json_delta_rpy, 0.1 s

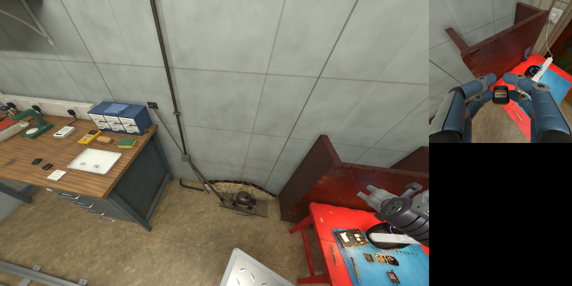R 736 -179 447, 72 -25 -65, -33 -94 0, 10, tips 18 -14 143, 18 12 143, -18 22 146, -18 -22 146. Base. Camera 240 230 965, 61 35 -71, 50 -87 0

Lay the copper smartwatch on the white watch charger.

{"arm": {"grip": 0.07}, "base": {"forward": -6.3, "left": 23.3, "turn_left": 2.3}}
